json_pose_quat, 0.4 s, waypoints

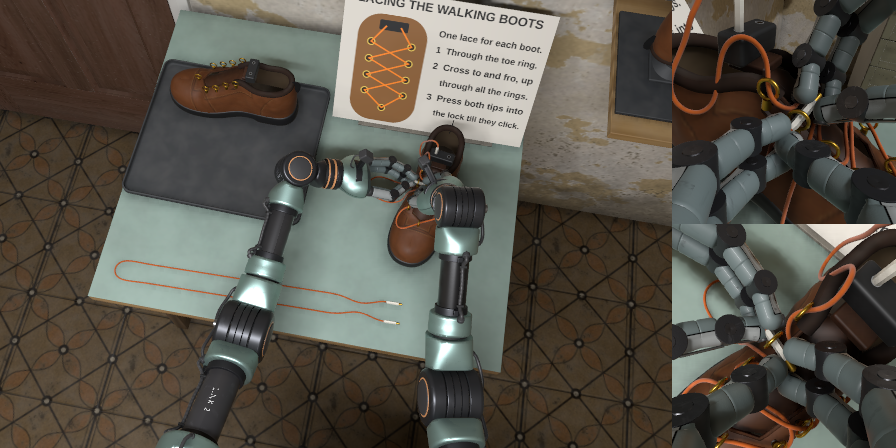R 748 17 883, 47 26 -84, 72 -66 20, 0, tips 0 -6 145, 12 8 146, -12 3 146. L 761 56 863, 35 -89 -31, -92 -38 7, 0, tips 0 3 145, 12 -4 148, -12 -1 147. Base. Camera 150 20 2144, 35 11 -93, 31 -95 1
{"right": {"position": [0.748, 0.017, 0.883], "rotation": [0.015, -0.867, -0.412, -0.279], "gripper": 0.000, "thumb": [0.000, -0.006, 0.145], "index": [0.012, 0.008, 0.146], "middle": [-0.012, 0.003, 0.146]}, "left": {"position": [0.761, 0.056, 0.863], "rotation": [0.350, 0.685, -0.430, 0.473], "gripper": 0.000, "thumb": [0.000, 0.003, 0.145], "index": [0.012, -0.004, 0.148], "middle": [-0.012, -0.001, 0.147]}, "base": [0.000, 0.000, 0.000]}

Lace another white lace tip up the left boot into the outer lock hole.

{"right": {"position": [0.749, 0.016, 0.883], "thumb": [0.000, -0.003, 0.143], "index": [0.012, 0.005, 0.145], "middle": [-0.012, 0.003, 0.145]}, "left": {"position": [0.760, 0.056, 0.863], "thumb": [0.000, -0.002, 0.143], "index": [0.012, 0.003, 0.145], "middle": [-0.012, 0.005, 0.144]}}
